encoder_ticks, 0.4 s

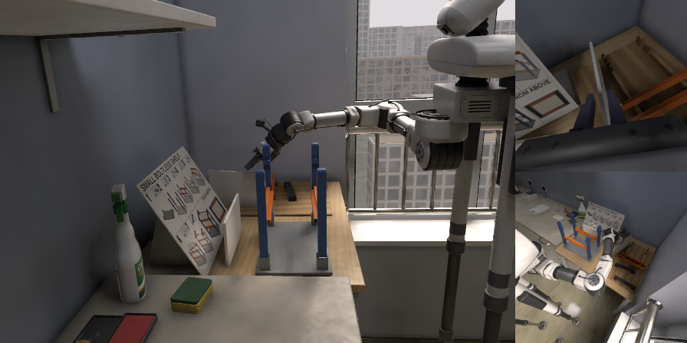R joints 83 96 -87 110 -118 58 53, 808 -264 167, 69 -19 -69, -27 -96 -1, 22. Torso joints 674. Base. Camera 596 1189 579, 12 -95 -28, -99 -11 -5
2997,3145,1054,3298,709,2708,2649,22,674,0,0,2048

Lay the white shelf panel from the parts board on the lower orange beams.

3117,3136,1075,3482,618,2728,2773,28,674,0,0,2048
